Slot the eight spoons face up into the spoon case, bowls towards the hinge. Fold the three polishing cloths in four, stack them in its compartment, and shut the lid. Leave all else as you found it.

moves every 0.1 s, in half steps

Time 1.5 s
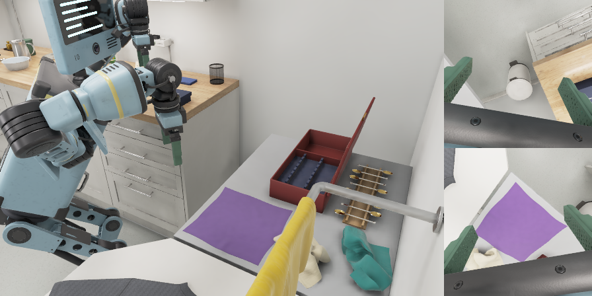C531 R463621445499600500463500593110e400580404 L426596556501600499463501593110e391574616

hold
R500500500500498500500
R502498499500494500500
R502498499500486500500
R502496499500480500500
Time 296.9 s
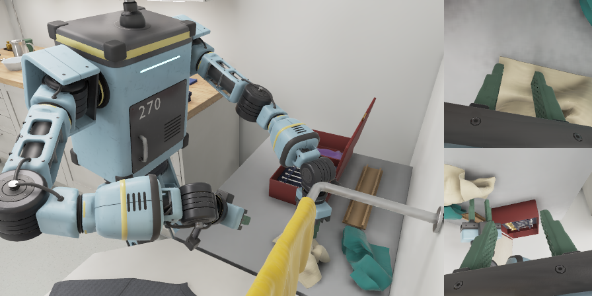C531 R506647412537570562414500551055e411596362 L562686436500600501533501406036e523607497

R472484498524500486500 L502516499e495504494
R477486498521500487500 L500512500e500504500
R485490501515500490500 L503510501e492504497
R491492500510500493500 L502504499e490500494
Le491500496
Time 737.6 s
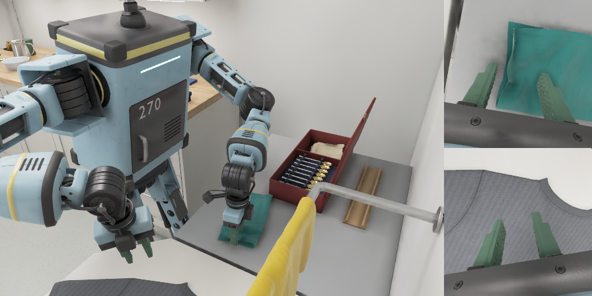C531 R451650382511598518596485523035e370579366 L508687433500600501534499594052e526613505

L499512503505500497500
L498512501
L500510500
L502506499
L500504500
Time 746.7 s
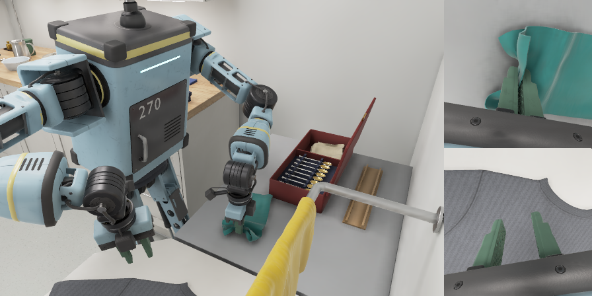C531 R451650382511598518596485523035e370578366 L510687439502600504534495594003e529612508

L501486502493500504500
L501486502495500503500
L501484502
L501482502
L500482500
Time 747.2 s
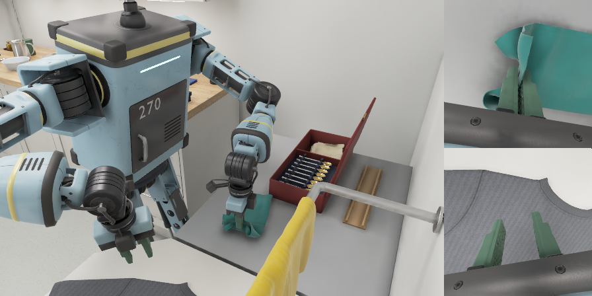C531 R451650382511598518596485523035e370578366 L511683440500600500534500594003e532610511

L501488502
L501492502
hold
hold
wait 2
L500496500
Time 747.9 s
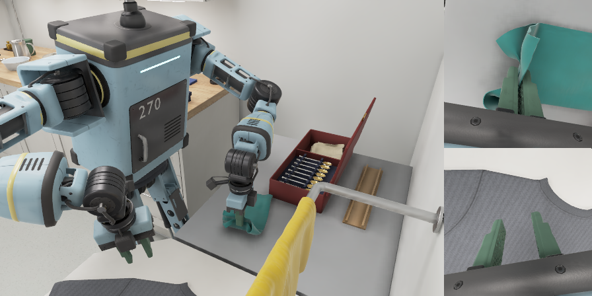C531 R451650382511598518596485523035e370578366 L511681440500600500534500594003e533610512

L498490501
L499484503
L500478504
L501470506500502500500
L499464507500504500500
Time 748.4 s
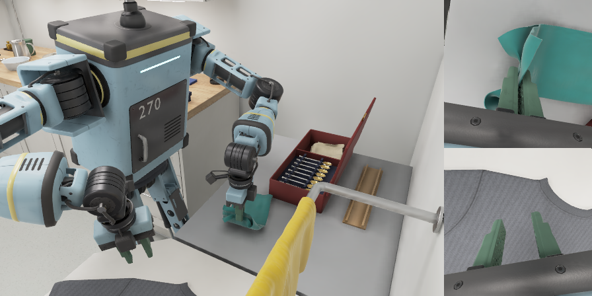C531 R451650382511598518596485523035e370578366 L511675441500600500535500594003e534607513

L500460509
L500454509500502500500e515472508
L500452509501504502500e514470506
L500452509
L501454511500504500500
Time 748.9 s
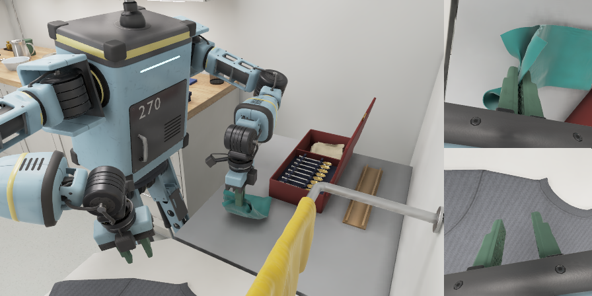C531 R451650382511598518596485523035e370578366 L510663443500600500538500593003e538601515

L501452511
L500452513500504500500
L501452515
L503454519502504499500
L505454520
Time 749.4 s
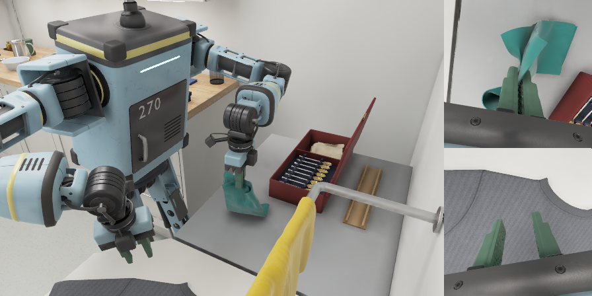C531 R451650382511598518596485523035e370578366 L511651447500600500541500591003e541594518

L505452524501504502500
L507452528501504502500e516470523
L508452530500504500500e514468524
L506452530500504500500
L507452532500504500500
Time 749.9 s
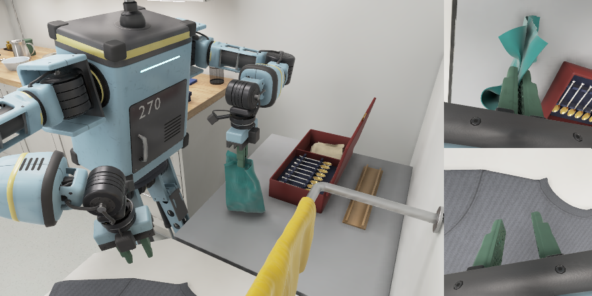C531 R451650382511598518596485523035e370578366 L512637454500600500544500590003e545587524

L509454531500504500500
L512456532501504502500
L515460535503504501500
L519464538500504500500
L523468542500504500500
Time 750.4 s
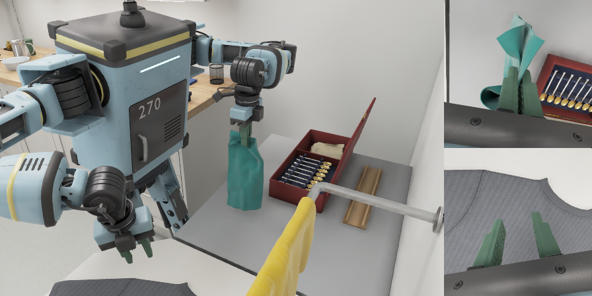C531 R451650382511598518596485523035e370578366 L516625463500600500548500588003e548581533

L529472546
L534476546500502500500
L538480548
L540482549500502500500
L540484549
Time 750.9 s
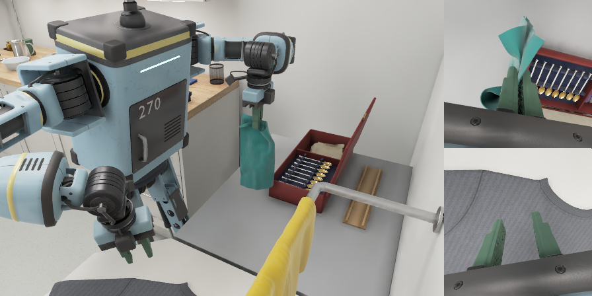C531 R451650382511598518596485523035e370578366 L526618478500600499550501587003e550579549

L540482549503502501500e500486558
L542484548
L545486549500502500500
L545490549
L546492548
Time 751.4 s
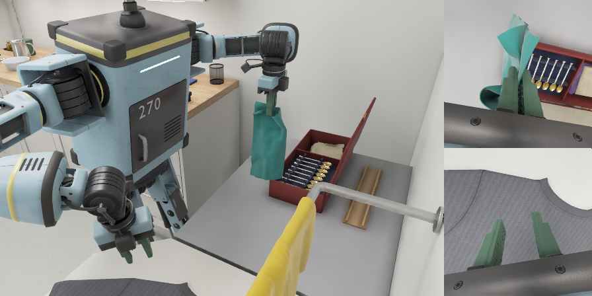C531 R451650382511598518596485523035e370578366 L537614492500600500551500586003e549577565

L550494547
L552496546
L553498547
L553498547
L553498547
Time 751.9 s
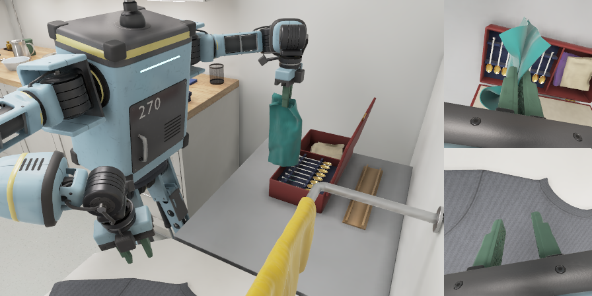C531 R451650382511598518596485523035e370578366 L552612505500600500551500586003e546577579

L554498545
L554500545
L555500547
L555500547e487492529
L552498546
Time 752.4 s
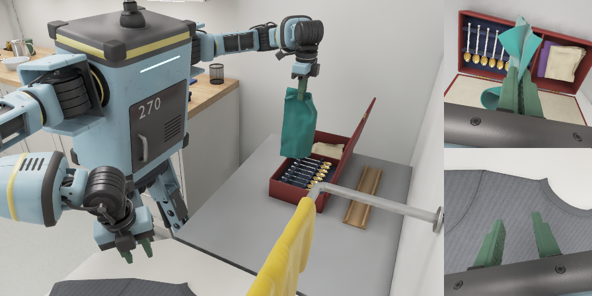C531 R451650382511598518596485523035e370578366 L567612518500600500551500586003e542577588

L552498546
L552498546
L551500544
L548500543
L546500542
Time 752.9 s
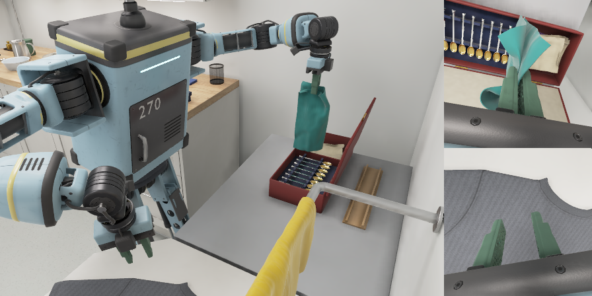C531 R451650382511598518596485523035e370578366 L579612529500600500551500586003e540577592

L543500541
L543500541
L539500538
L523500524
hold
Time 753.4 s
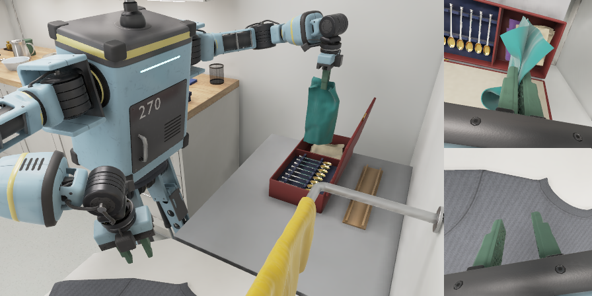C531 R451650382511598518596485523035e370578366 L591612541500600500551500586003e539577594

hold
L499500498
hold
hold
L520500517
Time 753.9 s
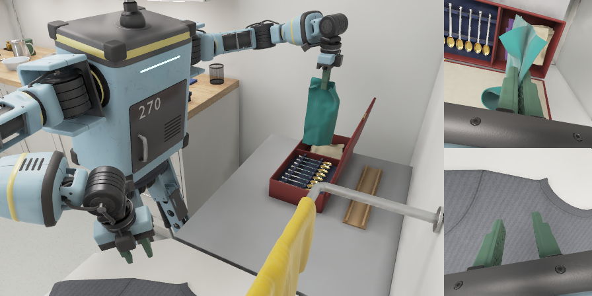C531 R451650382511598518596485523035e370578366 L591612541500600500551500586003e539577594

L537500533
L543502541
L541502542
L540500540e502490495
L542500539
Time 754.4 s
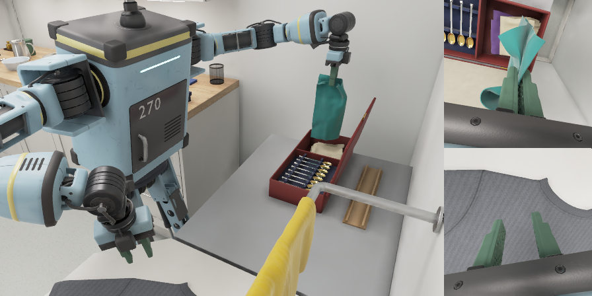C531 R451650382511598518596485523035e370578366 L601612551500600500551500586003e540576593

L541500538
L538504537
L533502535
L529502532
R500500500 L526504530
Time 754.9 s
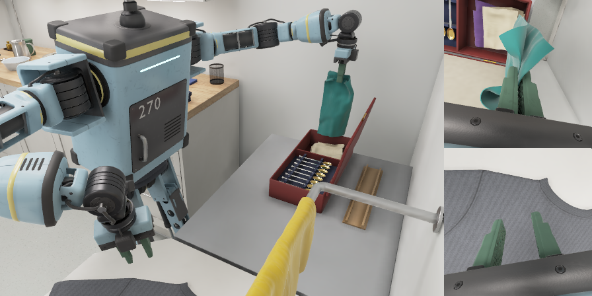C531 R451650382511598518596485523035e370578366 L611613561500600500551500586003e542575588

L522506527
L521508523
L517510521
L512512519
L510514515
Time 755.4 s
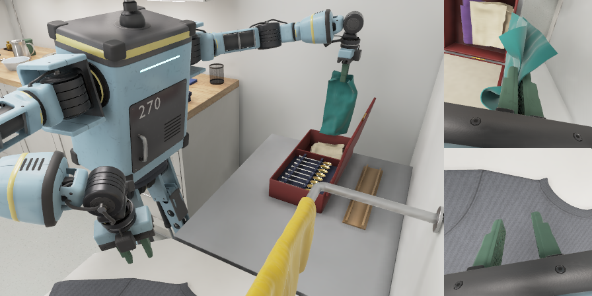C531 R451650382511598518596485523035e370578366 L616615568500600500551500586003e543575586

L508516512
L506520508
L504522504
L502524504
L501526502
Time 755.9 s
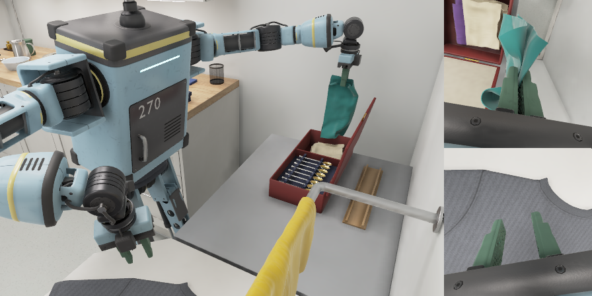C531 R451650382511598518596485523035e370578366 L618620570500600500551500586003e543577585

L500526500
L499526498
L499524498
L497524495
L495524494
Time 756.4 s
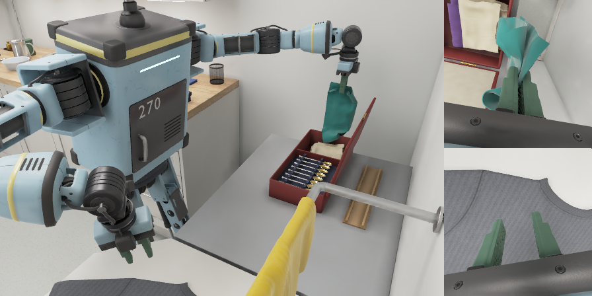C531 R451650382511598518596485523035e370578366 L618628569500600500551500586003e543580586

L493522490
L491520487
L489518483
L487518479e496502511
L487516478
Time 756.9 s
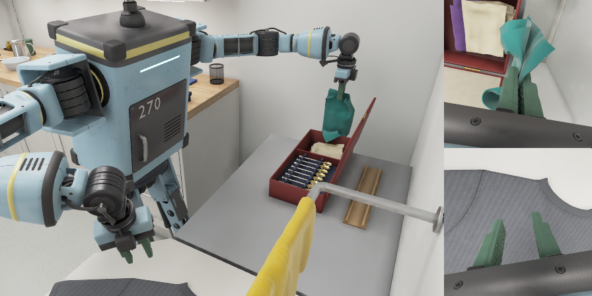C531 R451650382511598518596485523035e370578366 L615633566500600500551500586003e542582588

L487514478
L484512477
L484516477498500501500
L487516478
L487516478
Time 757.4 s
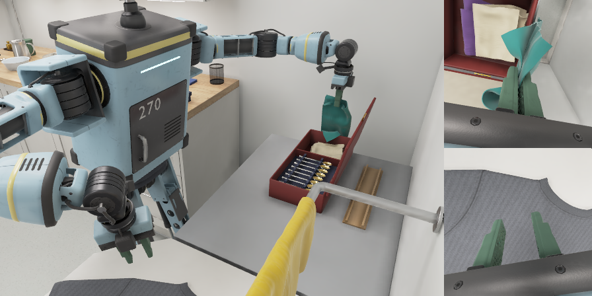C531 R451650382511598518596485523035e370579366 L611638560500600500551500586003e541584590

L486516476
L486516476
L487516478
L487516478
L486514476
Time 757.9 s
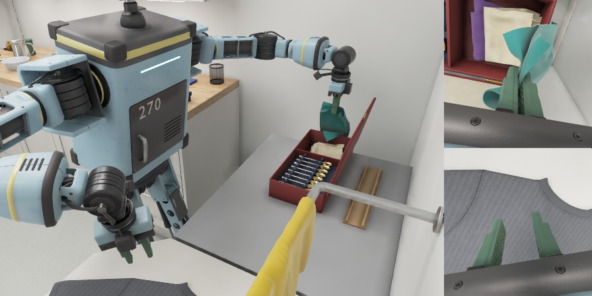C531 R451650382511598518596485523035e370579366 L607642553500600500551500586003e540586590

L486514476
L487516478
L487516478
L486516476
L485516479
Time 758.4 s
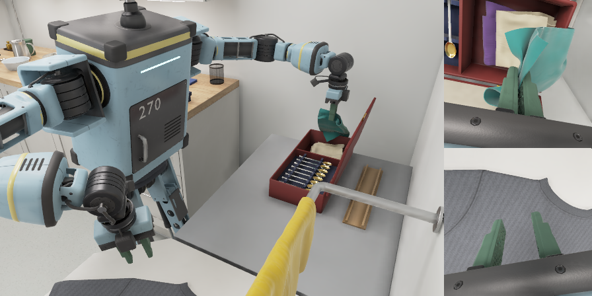C531 R451650382511598518596485523035e370579366 L604647546500600500551500586003e541588590

L486514480
L488512481
L490510485
L492508488
L496504491
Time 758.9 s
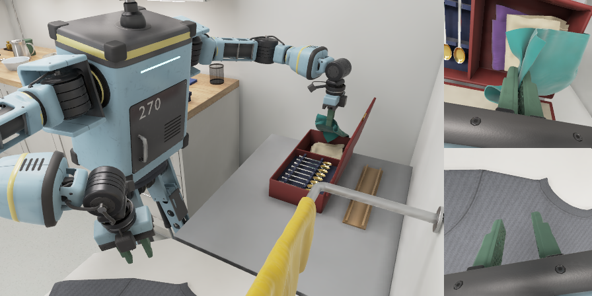C531 R451650382511598518596485523035e370579366 L601650541500600500551500586003e541589589

L496504493
hold
hold
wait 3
L502496504
L503494505
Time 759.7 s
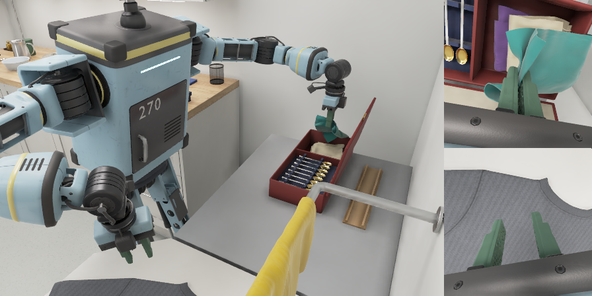C531 R451650382511598518596485523035e370579366 L600650541500600500551500586003e541589589

L506488508
L509484513e501486502
L511480517
L513476521
L514474524
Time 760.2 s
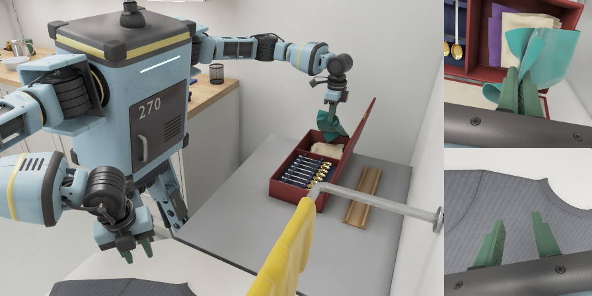C531 R451650382511598518596485523035e370578366 L603646545500600500551500586003e541587590

L514472524
L514472524
L513472522
L515472521
L515472521
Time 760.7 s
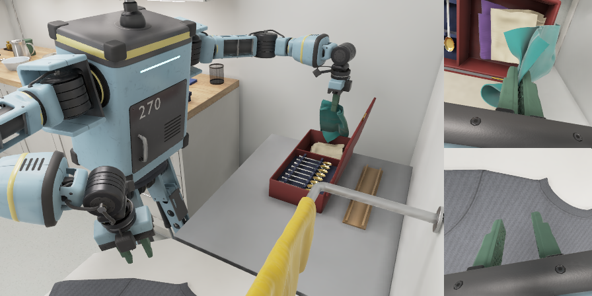C531 R451650382511598518596485523035e370578366 L606638551500600499551501586003e540584590

L513470522
L513470522
L513470522
L514470520
L513468521
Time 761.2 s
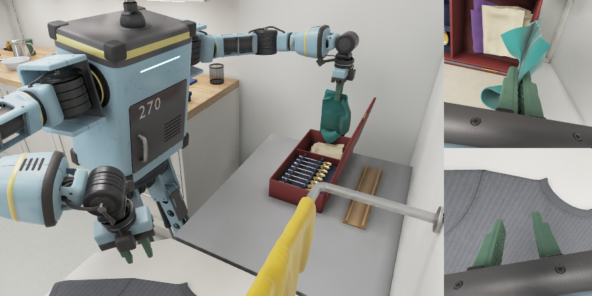C531 R451650382511598518596485523035e370578366 L610629557500600499551501586003e541581590

L513470521
L513468522
L513470521
L513470521
L515472521502500499500
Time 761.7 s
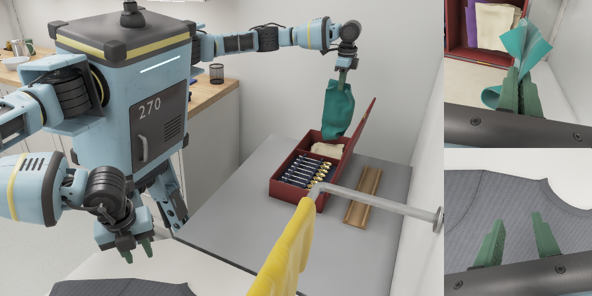C531 R451650382511598518596485523035e370578366 L613622563500600499551501586003e542578588

L515472521
L513474521
L513476521
L513480522
L513482521
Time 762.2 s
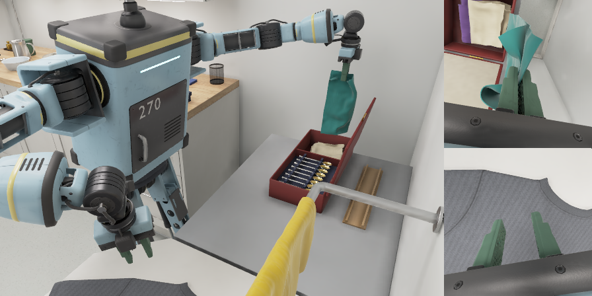C531 R451650382511598518596485523035e370578366 L617614569500600500551500586003e544575584

L512484519
L511486517
L508488512
L504492509
L504494507
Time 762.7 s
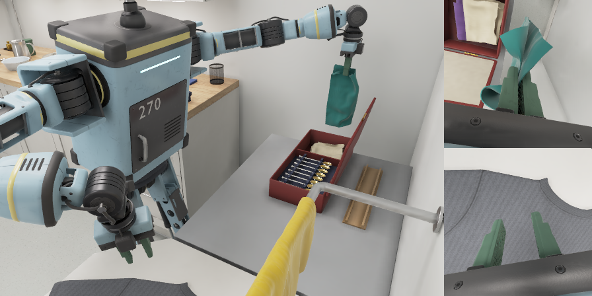C531 R451650382511598518596485523035e370578366 L620611573500600500551500586003e545572581

hold
hold
hold
hold
hold
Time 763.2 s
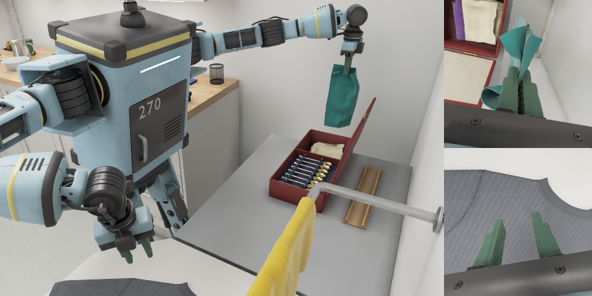C531 R451650382511598518596485523035e370578366 L620610574500600500551500586003e545571580

hold
hold
hold
hold
hold
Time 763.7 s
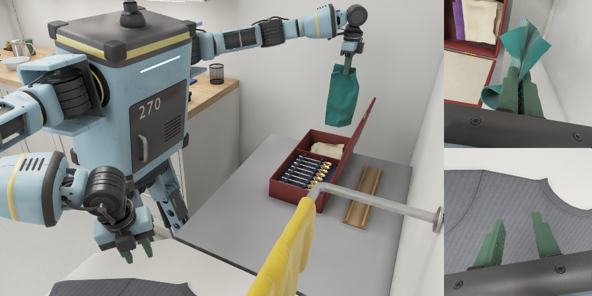C531 R451650382511598518596485523035e370578366 L620610574500600500551500586003e545572580

hold
hold
hold
hold
hold
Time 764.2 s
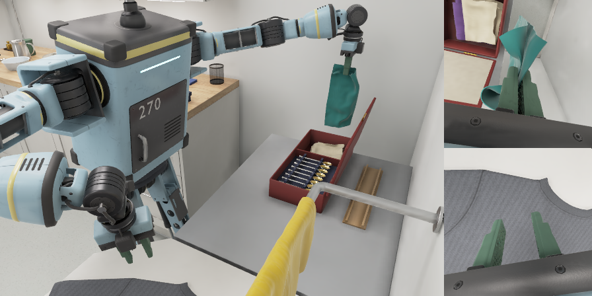C531 R451650382511598518596485523035e370578366 L620610574500600500551500586003e545572580

hold
hold
hold
hold
hold
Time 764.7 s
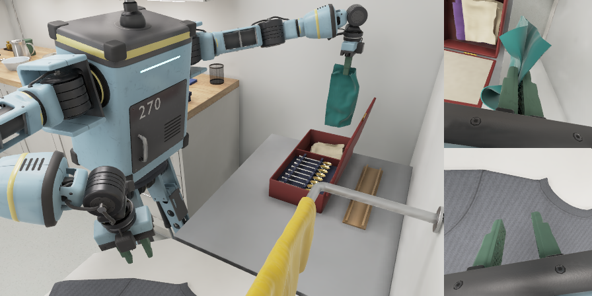C531 R451650382511598518596485523035e370578366 L620610574500600500551500586003e545572580

hold
hold
hold
L500502500
L503504501
L504506504
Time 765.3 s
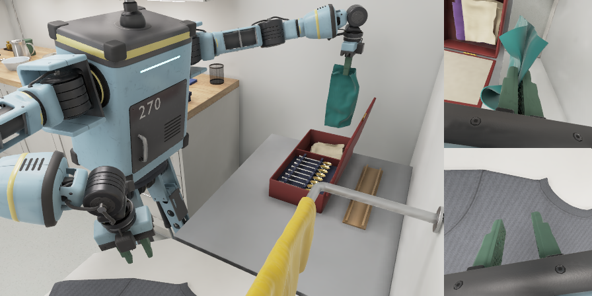C531 R451650382511598518596485523035e370578366 L620611574500600500551500586003e545572580

L504508504
L505510506
L508512507
L508512507
L505514506
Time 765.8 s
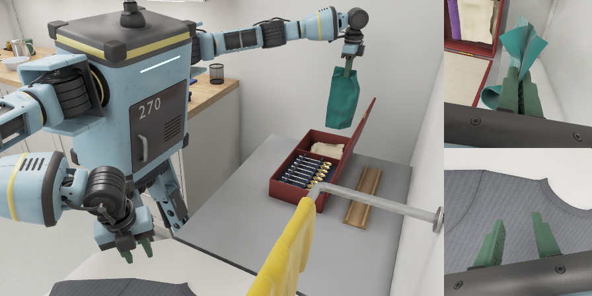C531 R451650382511598518596485523035e370578366 L622613575500600500551500586003e546572577

L504516504
L504516504
L504518503
L501522502
L501524502
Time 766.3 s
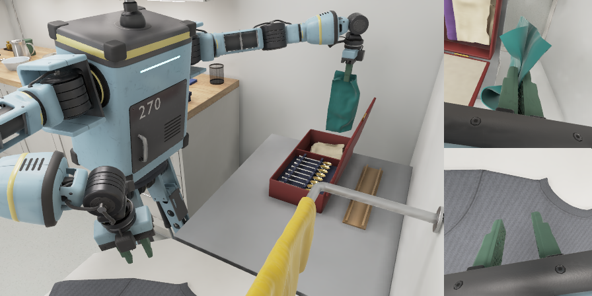C531 R451650382511598518596485523035e370578366 L623618576500600500551500586003e547574576

L501522502
L500522500
L500522500
L500522500
L500522500
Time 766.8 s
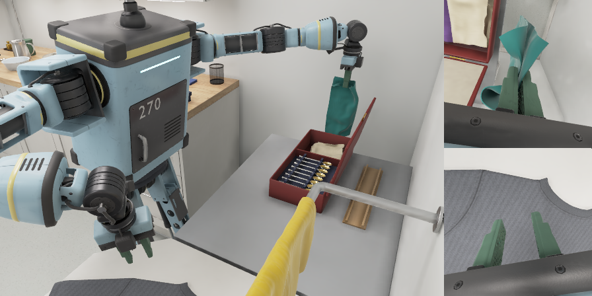C531 R451650382511598518596485523035e370578366 L623625577500600500551500586003e546577577

L500522500
L500522500
L501520502
L502516499
L500512500
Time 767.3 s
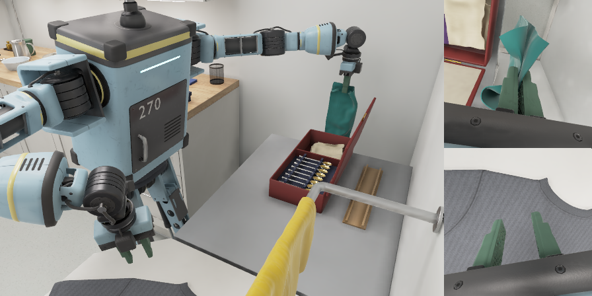C531 R451650382511598518596485523035e370578366 L623630577500600500551500586003e546580577

L500506500
L500502500
hold
hold
hold
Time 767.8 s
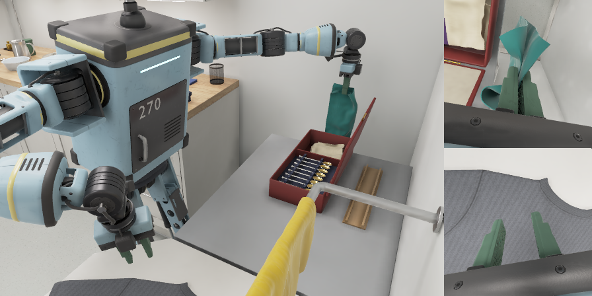C531 R451650382511598518596485523035e370578366 L623632577500600500551500586003e546580577

hold
hold
hold
L499500498
L496502496
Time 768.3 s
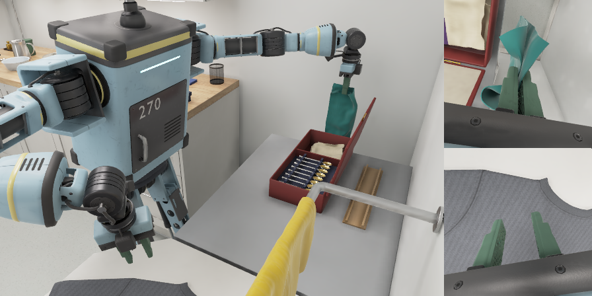C531 R451650382511598518596485523035e370578366 L623632577500600500551500586003e546580578

L493502490e495498516
L491502487
L489502483
L486504480
L486502480
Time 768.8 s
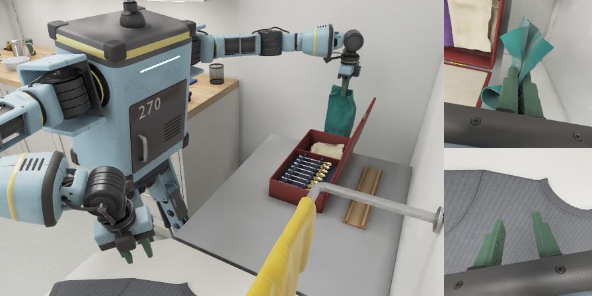C531 R451650382511598518596485523035e370578366 L620632573500600500551500586003e544581583

L486504480
L486506480
L485506479
L486508476
L484510477498500501500
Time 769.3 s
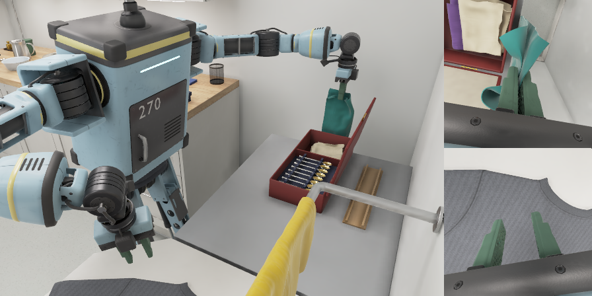C531 R451650382511598518596485523035e370578366 L616634567500600500551500586003e542583587

L484510477
L484512477
L484514477
L484512477
L484512477
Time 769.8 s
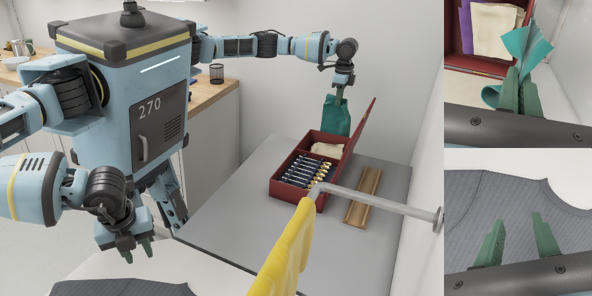C531 R451650382511598518596485523035e370578366 L612637560500600500551500586003e541585589

L484512477
L486512476
L486512476
L486514476e499498503
L484514477
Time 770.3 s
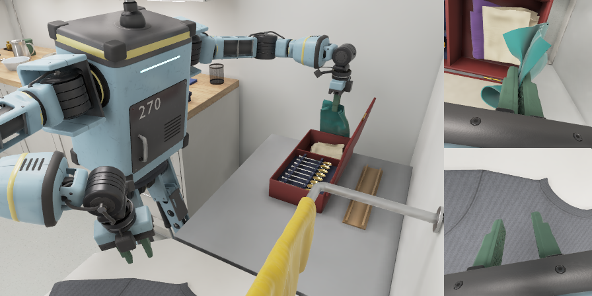C531 R451650382511598518596485523035e370578366 L608640554500600500551500586003e540586590

L484514477
L485514479
L487516478
L486516476
L484516477
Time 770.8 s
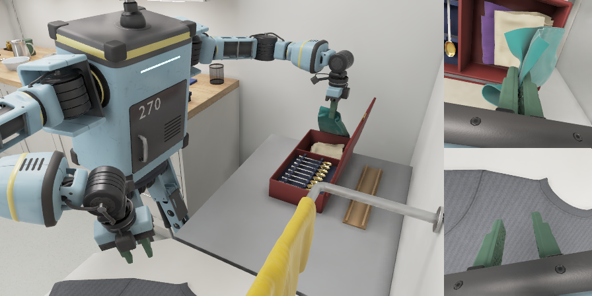C531 R451650382511598518596485523035e370579366 L604644548500600500551500586003e540587590

L484516477
L485516479
L487514478
L487514478
L485516479
